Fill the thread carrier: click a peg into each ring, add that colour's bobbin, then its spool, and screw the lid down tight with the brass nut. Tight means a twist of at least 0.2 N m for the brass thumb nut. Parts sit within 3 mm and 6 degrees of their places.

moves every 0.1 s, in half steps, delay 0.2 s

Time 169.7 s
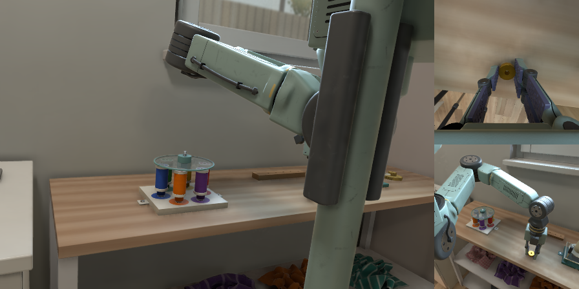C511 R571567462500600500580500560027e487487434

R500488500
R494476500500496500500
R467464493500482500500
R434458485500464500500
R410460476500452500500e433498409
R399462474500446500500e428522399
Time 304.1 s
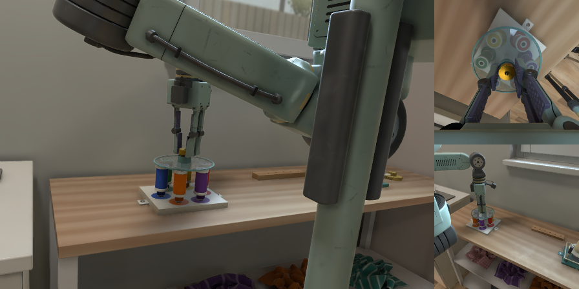C511 R486540441500600500588500452028e467482353

R500500500500560500500
R501500498500590500500
R500500497499600502500
R498500499500602500500
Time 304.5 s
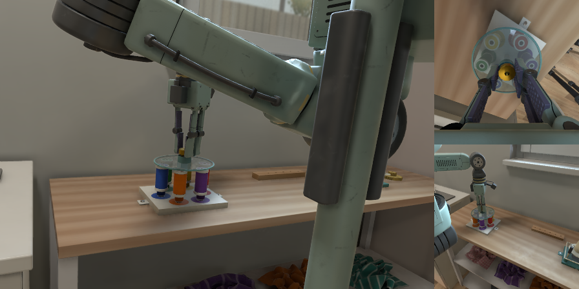C511 R486540442500600501578500438027e466484353

R501500498500604500500
R501500498500604500500e493524505
R498500499499602502500e499502504
R497500500499602502500
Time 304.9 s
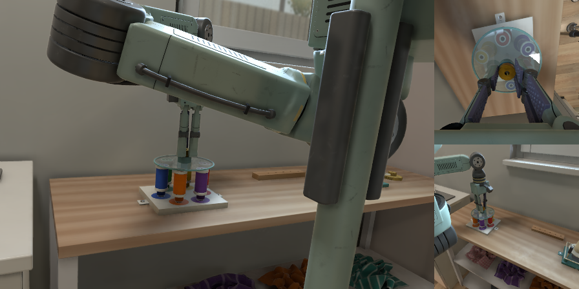C511 R486540441500600501519501402028e464493354

R500500500498604499500e500498503
R498500499500602500500e503492497
R498500499500602500500
R497500500502582501500e500502500
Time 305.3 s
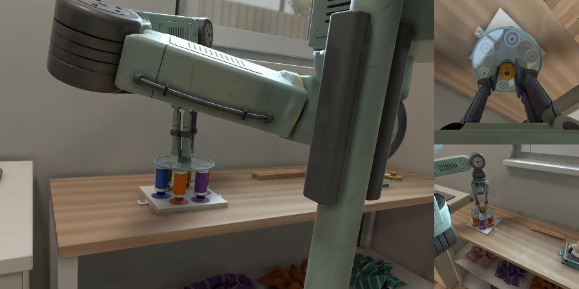C511 R486540441500600500451500413028e463494355

R499500502500546500500
hold
hold
hold
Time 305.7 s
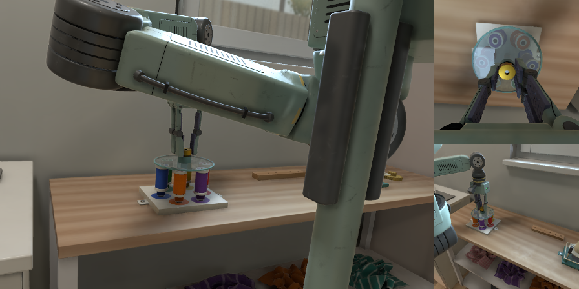C511 R486540441500600500413500450028e463493355

R498500499500536500500
R498500499500564500500
R498500499500552500500
hold
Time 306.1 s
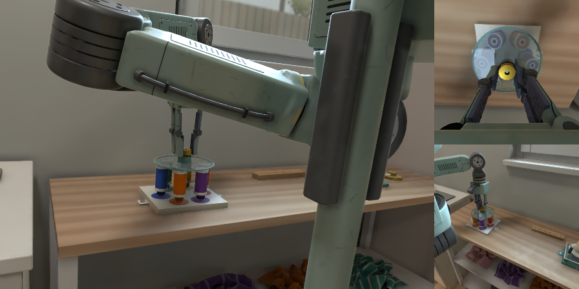C511 R486540441500600500409500459028e463494355

hold
hold
R499500502502500501510
R499500502502500501507
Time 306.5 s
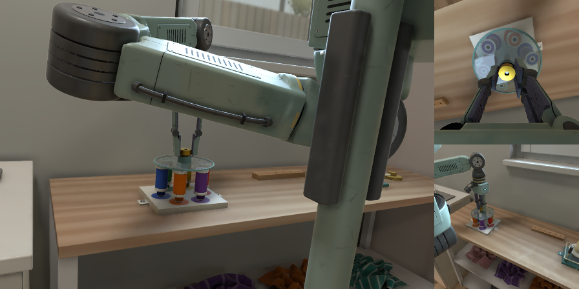C511 R486540441501600500402501480027e462497356

R499500502
hold
R500500500500478500500
R500500500500438500500
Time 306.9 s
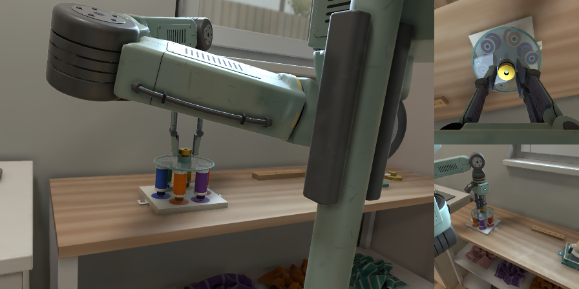C511 R486540441500600500402500480034e462497356

R500500500500406500500
R500500500500394500500
R500500500498396499500e513454490
R500500500500392500500
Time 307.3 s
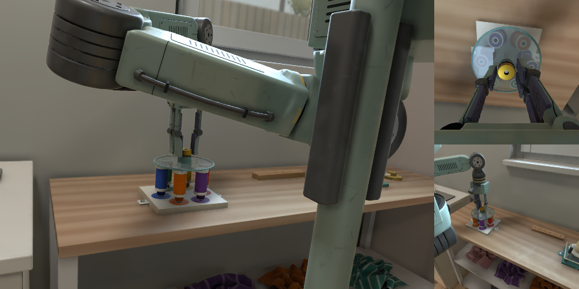C511 R486540441500600501421500439034e463493355

R500498500500392500500
R500500500500392500500
R500500500500392500500e505486497
R500500500500392500500e501496498
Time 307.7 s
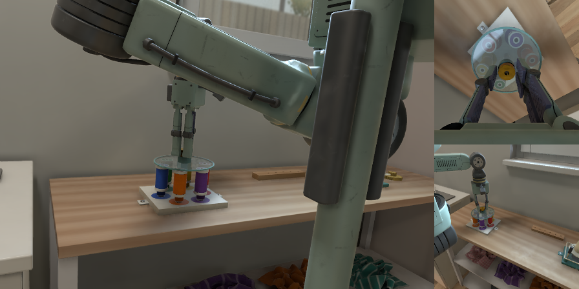C511 R486540441500600500483500401034e466484353

R500500500500394500500e496512499
R498500499500396500500
R500500500500416500500
R500498500500456500500
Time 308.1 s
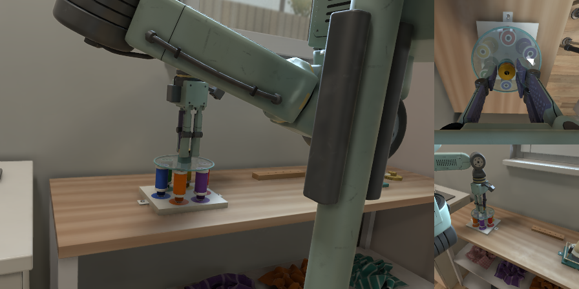C511 R486540441500600500556500417034e467482353

hold
hold
R500500500500500500485
hold
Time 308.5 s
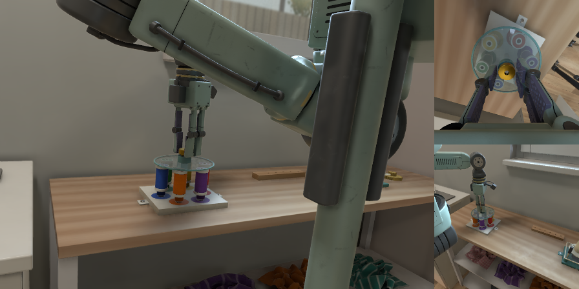C511 R486540441500600500577500436034e468480353

hold
hold
hold
hold
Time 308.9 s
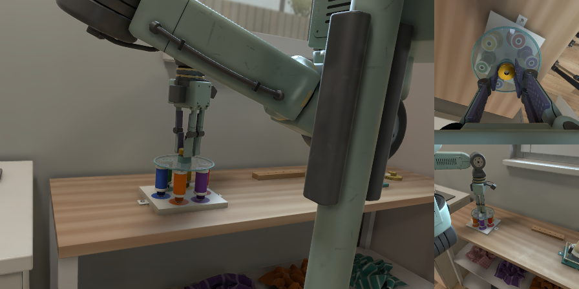C511 R486540441500600500577500436028e468479353

R500500500500524500500
R500500500500564500500
R500500500500596500500
R500500500500610500500
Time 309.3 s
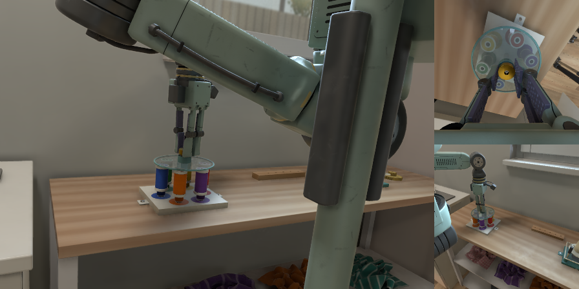C511 R486540441500600500569500428028e468480353

R501502498500614500500
R500502500500612500500
R497502500500614500500
R499502502500612500500e497508503
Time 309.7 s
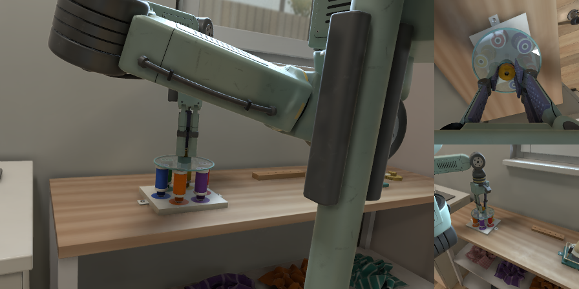C511 R487540441500600500501500400028e465489354

R501500498500612500500
R498500499500610500500e503490497
R497500500500586500500e504486498
R499500502500550500500
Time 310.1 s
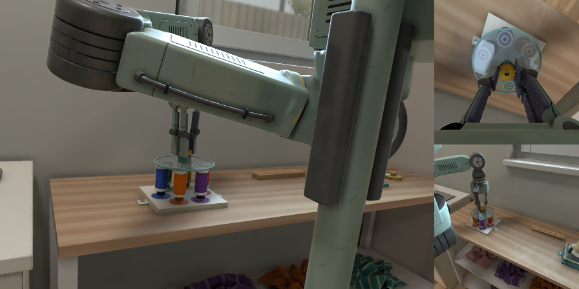C511 R486540441500600500431500427027e463494355

hold
hold
hold
R498500499500536500500
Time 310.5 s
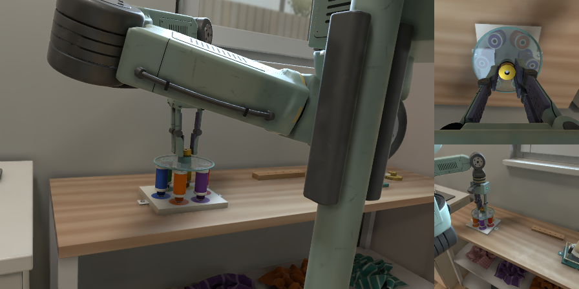C511 R486540441501600500412500452027e463493355

R498500499500564500500
R498500499502552501500
R497500500500522503500
hold
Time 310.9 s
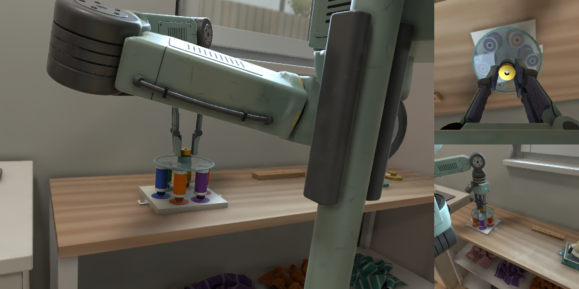C511 R486540441501600500403501477028e463495355

hold
R499500502500500500510
R499500502500500500507
hold
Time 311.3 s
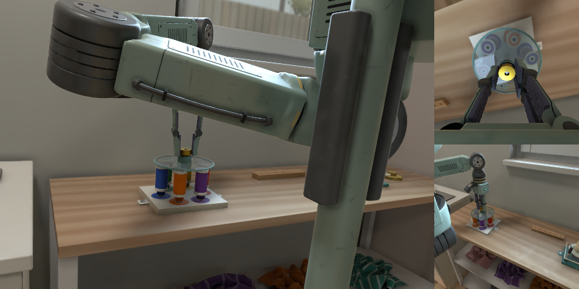C511 R486540441500600500402500481027e463496356

hold
R500500500502492501500
R500500500500458500500
R500500500500420500500
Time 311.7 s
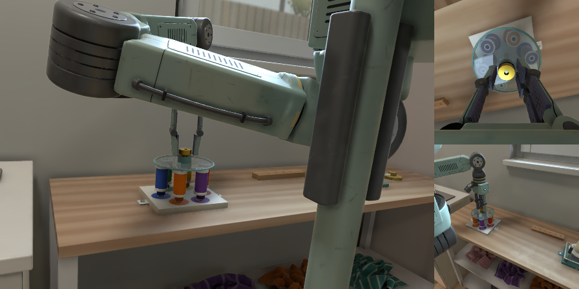C511 R486540441500600500402500481034e462496356

R500500500500396500500e513454490
R500500500500392500500
R500500500500394500500
R500500500500394500500
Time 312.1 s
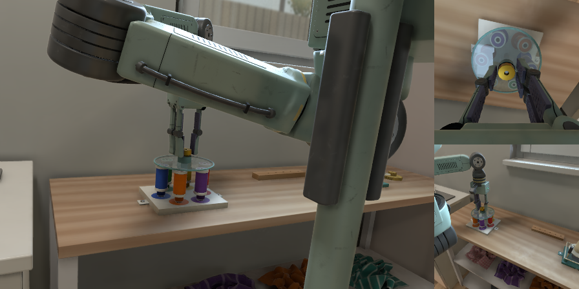C511 R486540441500600500427500432034e464491354

R500500500500392500500
R500498500500390500500e505486497
R500500500500394500500e500500500
R499500502500394500500e496510499
